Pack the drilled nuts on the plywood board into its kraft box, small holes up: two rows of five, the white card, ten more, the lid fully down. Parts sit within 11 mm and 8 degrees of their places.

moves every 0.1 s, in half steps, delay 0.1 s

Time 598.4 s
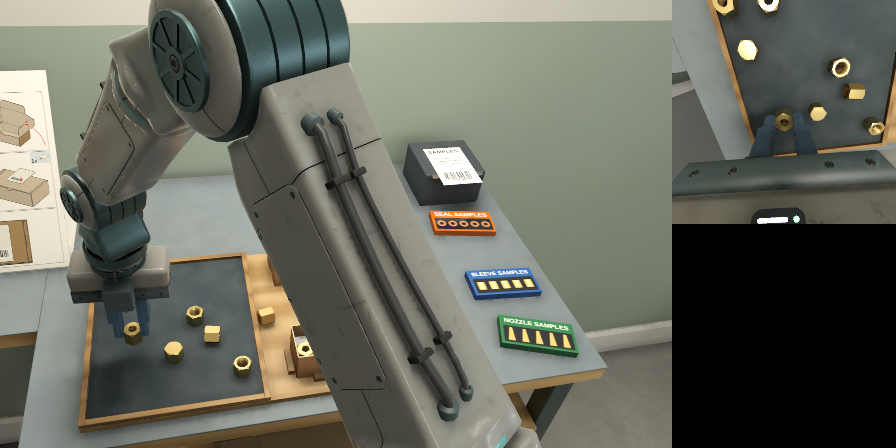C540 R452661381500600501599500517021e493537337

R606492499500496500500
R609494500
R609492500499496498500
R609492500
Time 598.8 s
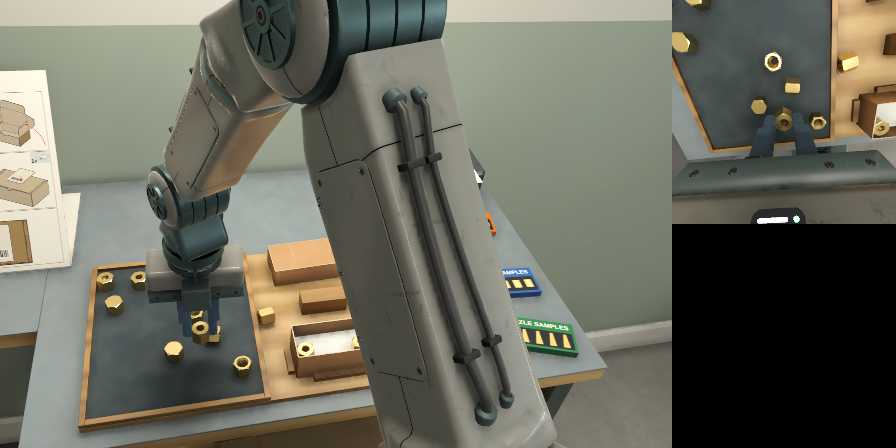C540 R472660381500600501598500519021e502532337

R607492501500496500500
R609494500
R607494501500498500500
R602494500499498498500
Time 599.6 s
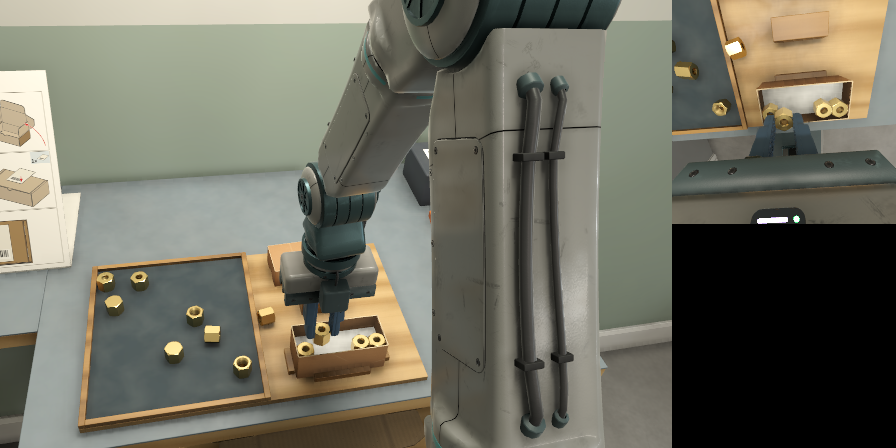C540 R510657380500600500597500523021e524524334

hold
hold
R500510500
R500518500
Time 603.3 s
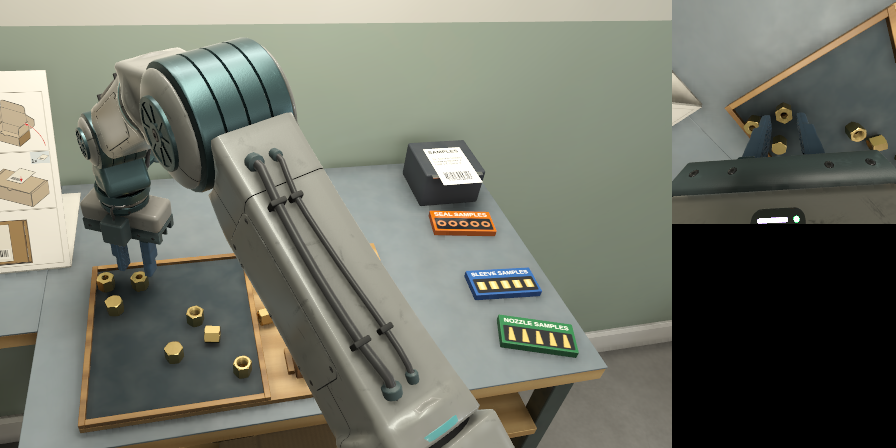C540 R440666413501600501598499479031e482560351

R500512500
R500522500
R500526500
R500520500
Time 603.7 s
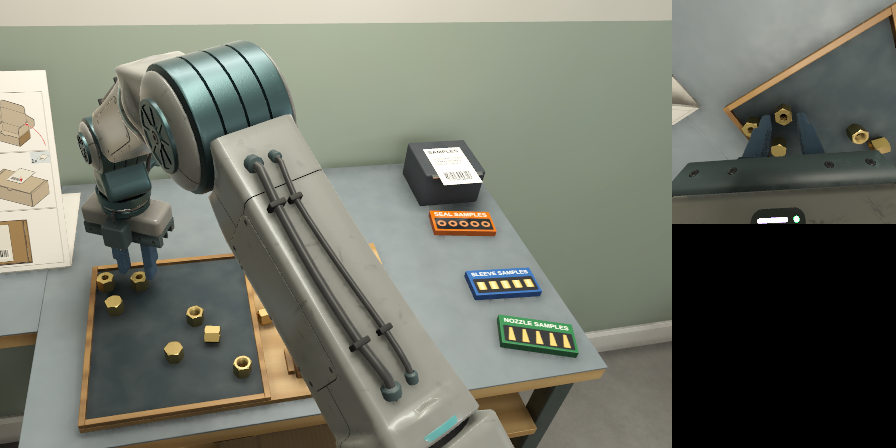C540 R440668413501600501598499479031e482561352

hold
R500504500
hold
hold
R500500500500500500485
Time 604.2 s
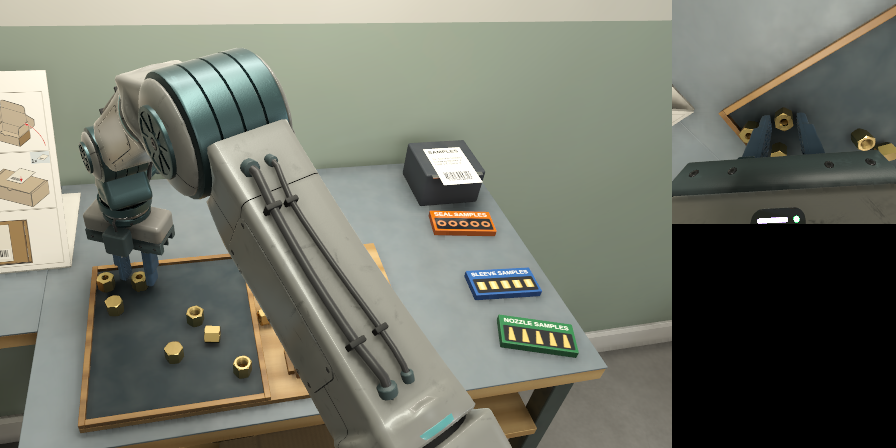C540 R440671413501600501598500479031e481562352

hold
hold
R500500500500500500492
R510492497500500500491
R524478491500496500500
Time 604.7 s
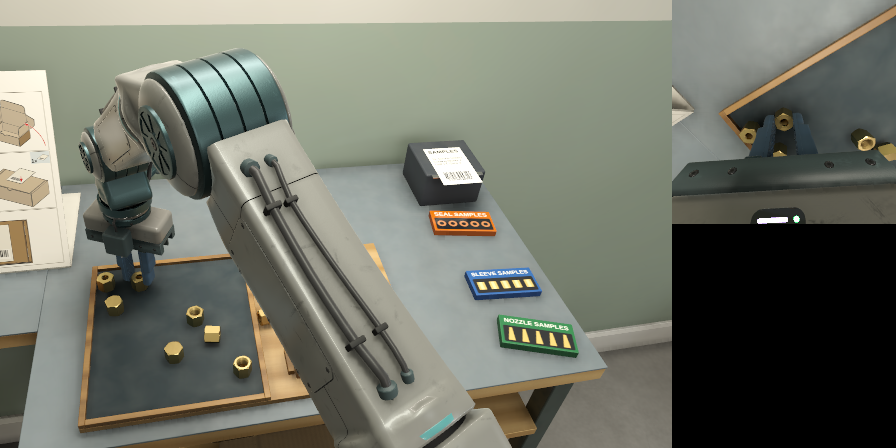C540 R440671413501600501598499479021e481562352

R551470480500492500500
R580472467498488501500
R601478461498484501500
R611480458500482500500
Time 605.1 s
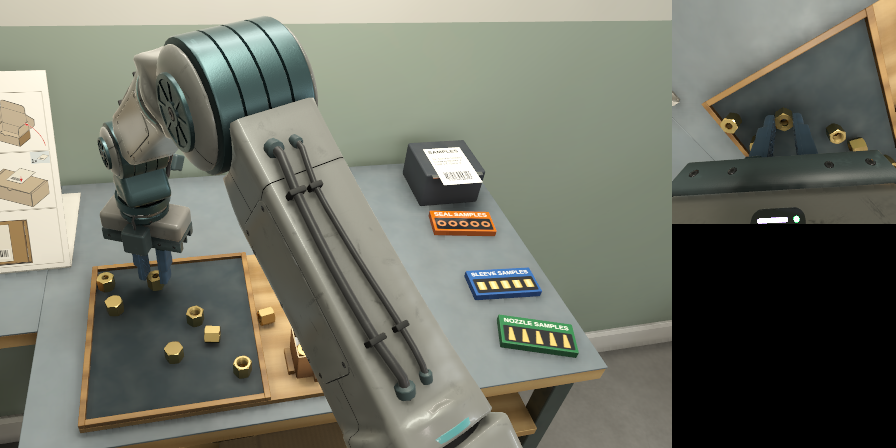C540 R450666409500600501599500484021e487553350

R610480456499482498500
R608480455499482498500
R608480457498482499500
R611480458498482501500
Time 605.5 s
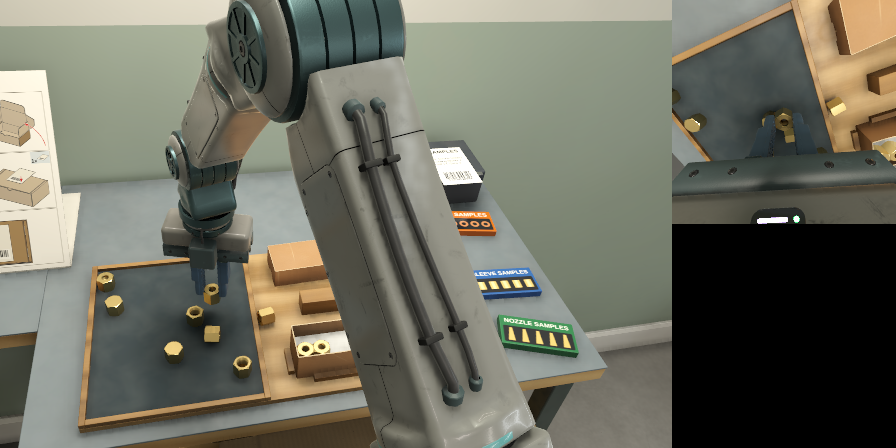C540 R472662400500600501600500497021e501539345

R609480459500482500500
R608480457499482498500
R608482457499482498500
R609482459498482501500
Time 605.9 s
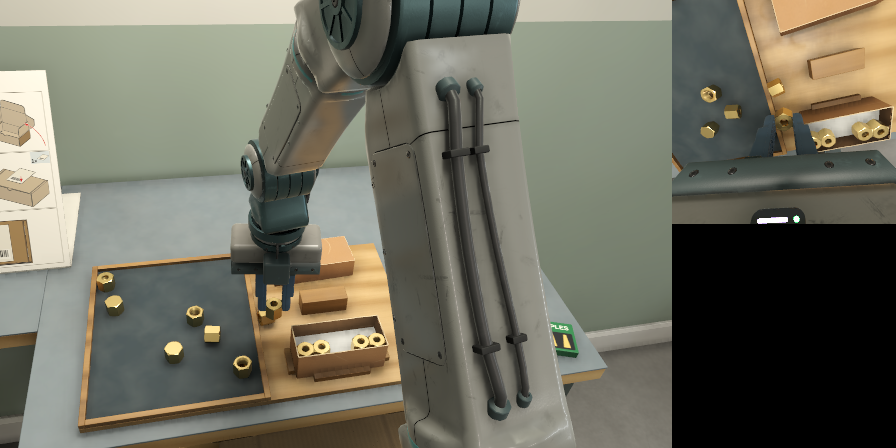C540 R498657389500600500599500512021e518528338

R595490463500484500500
R571504472499488498500
R541512483
R517508495
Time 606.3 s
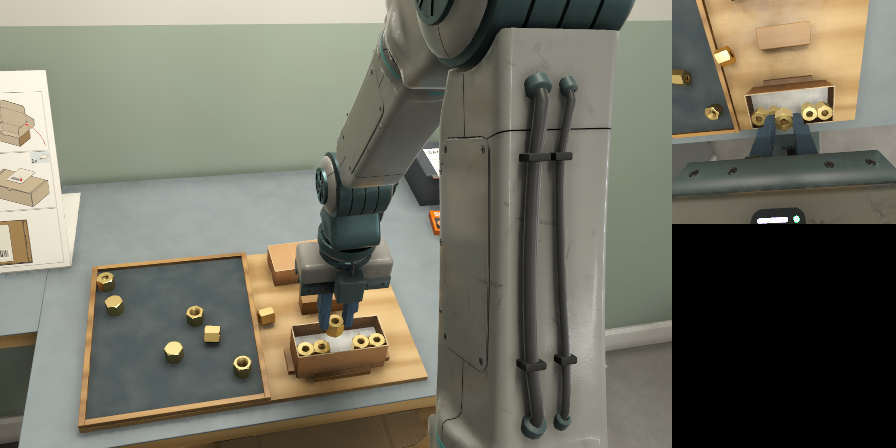C540 R514656383500600501598500521021e526524334

R504502499500500500500
hold
R500500500
R500504500
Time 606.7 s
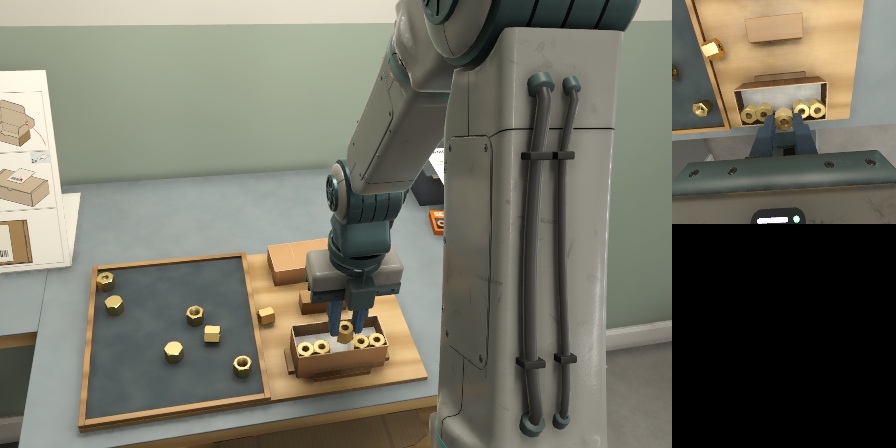C540 R516657382500600500597500522021e527524335

R500514500
R500522500
R502522499500498500500
R502520499
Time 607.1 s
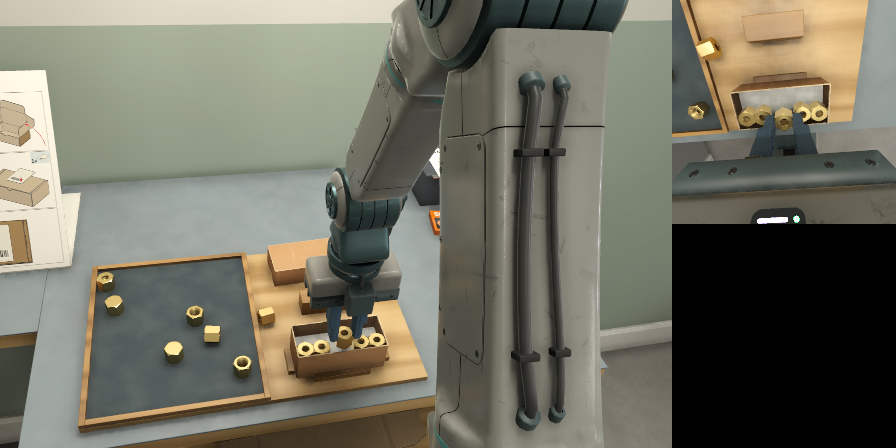C540 R516661382500600500597500523021e526526338

R503518497
R503514497
hold
hold
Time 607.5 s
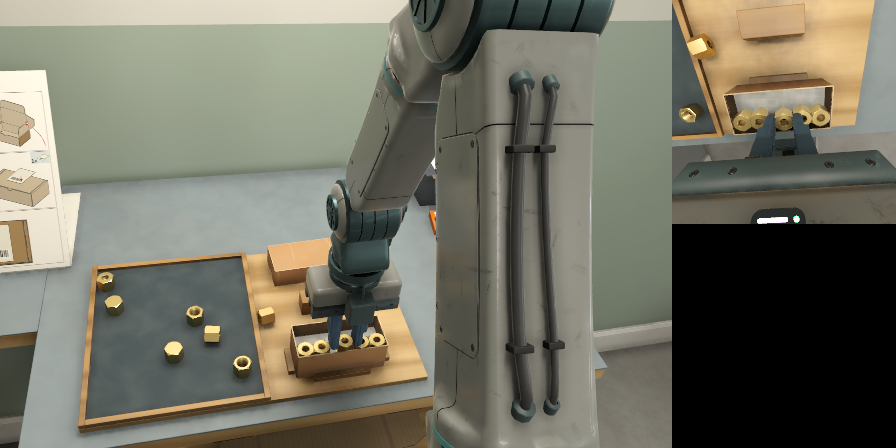C540 R517664381500600500597500523021e526528339

hold
R500500500500500500510
hold
hold
hold
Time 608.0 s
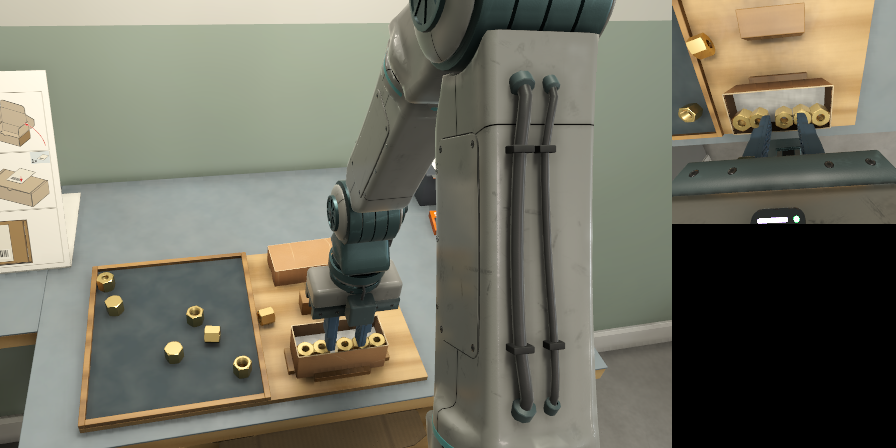C540 R517664381500600500597500523031e526528340

R492494502
R478484509500502500500
R449482518500504500500
R418492527500506500500
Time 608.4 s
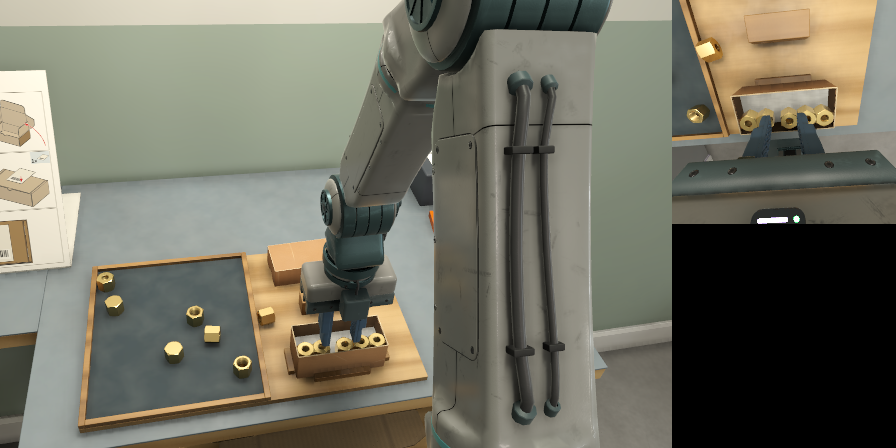C540 R514662383500600500598500522031e525527339

R397504533500506500500
R390506536500506500500
R390506536500506500500e446530521
R390506536500506500500
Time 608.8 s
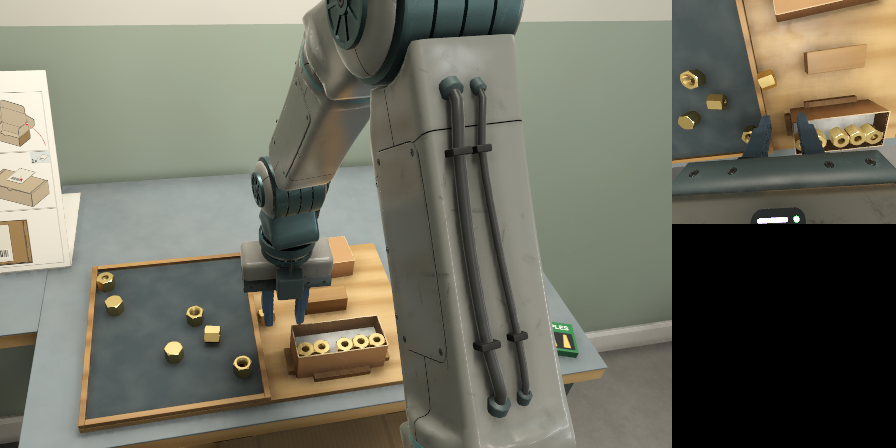C540 R493662390501600500598499518031e514531341

R390506536501506502500
R390506536501508502500
R392506535500508500500
R390506536500506500500
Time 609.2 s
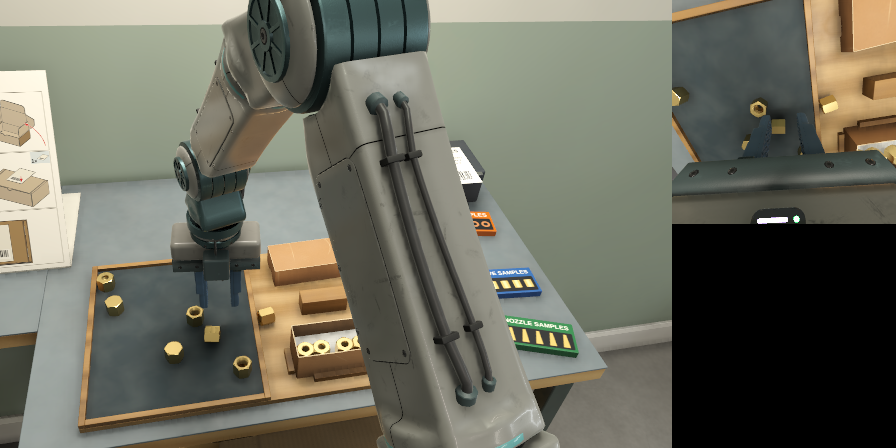C540 R467664398501600500599499512031e499541346

R390506536502506501500
R392506535502506501500
R392506537501506502500
R392506537500506500500
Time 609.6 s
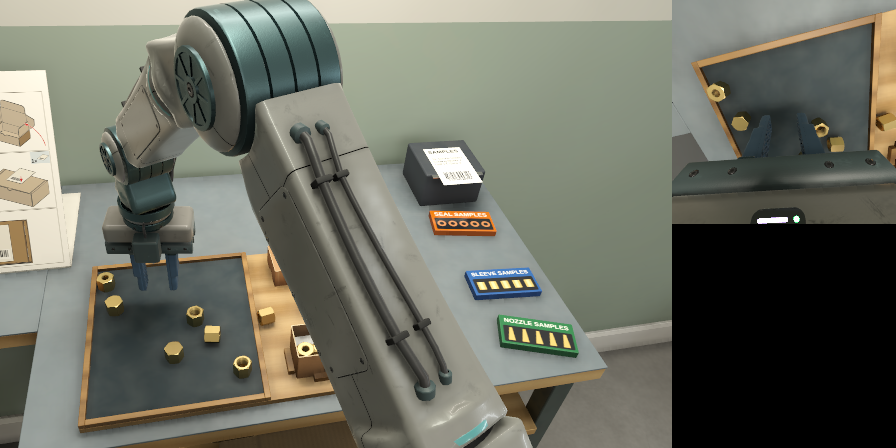C540 R447665405501600500600499508031e490550348

R405506531500506500500
R427504522
R457502515501502502500
R481500508
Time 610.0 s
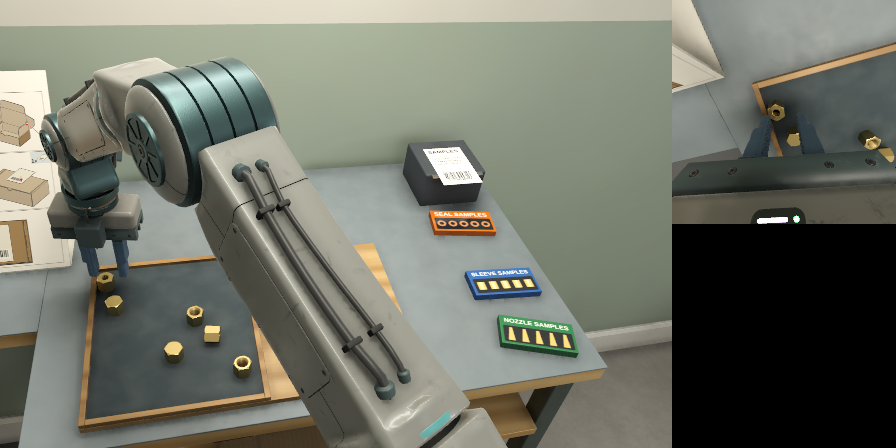C540 R429666411501600500600499505031e479564351

hold
R500498500
hold
R500506500
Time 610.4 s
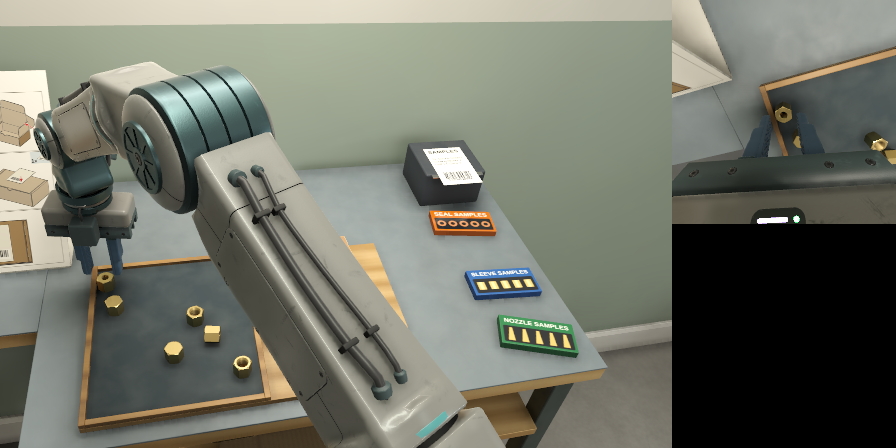C540 R428666411501600500600499504031e478566352

R500516500
R500522500
R500522500
R500516500
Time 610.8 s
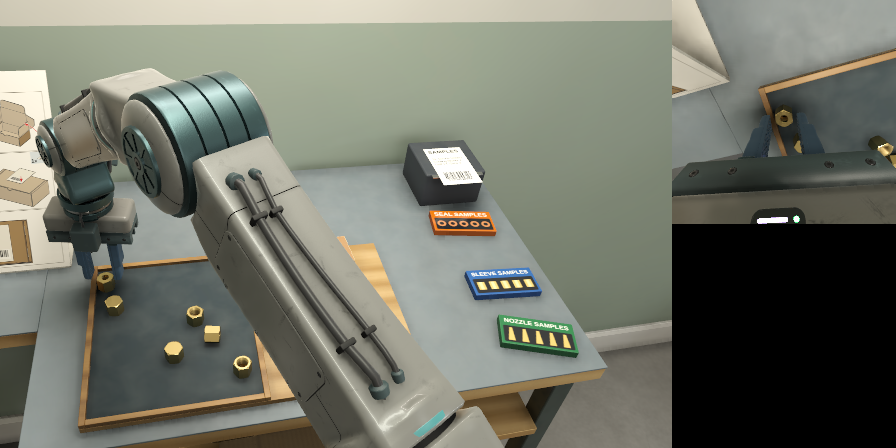C540 R428669411501600500600499504031e478567352

R500508500
hold
hold
R500500500502502499485
hold
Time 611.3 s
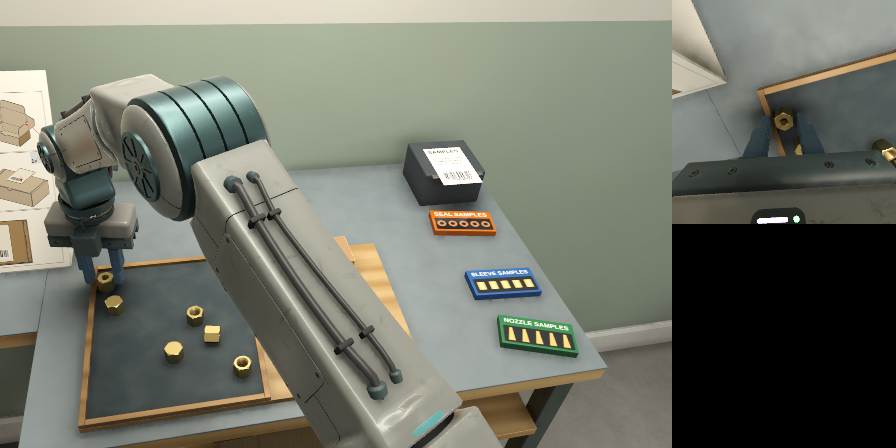C540 R428671411501600500600499505031e477568353

R500500500500500500500
R502500501500500500492
R508492500
R520480496500498500492
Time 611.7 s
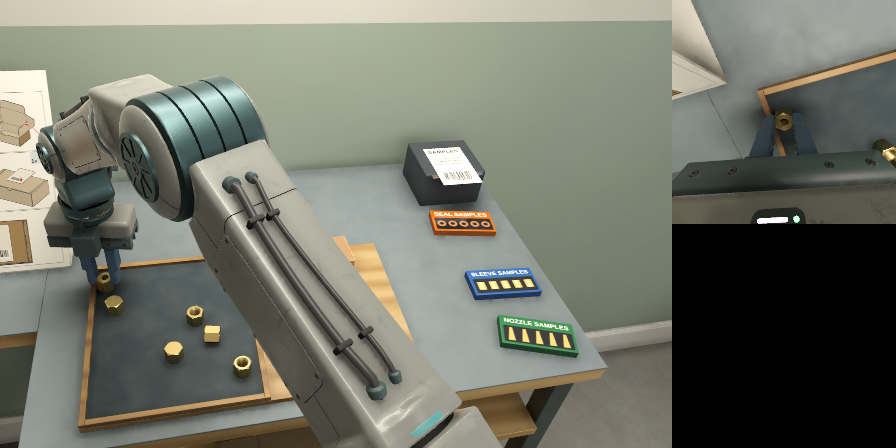C540 R428671411501600501600499504021e477568352

R547472490
R578476482500496500500
R599482476500494500500
R608484476500494500500
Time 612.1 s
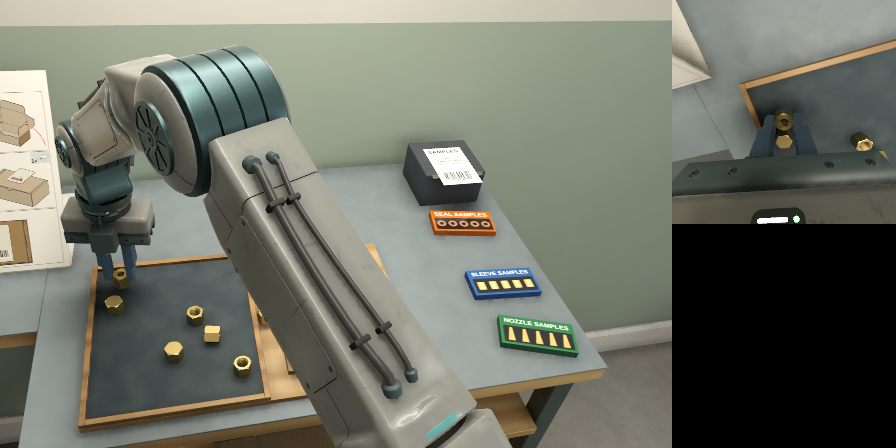C540 R437666409501600501600499505021e482559351

R608484476498494501500
R608484476498494499500
R608484476499494498500
R608486478499494498500
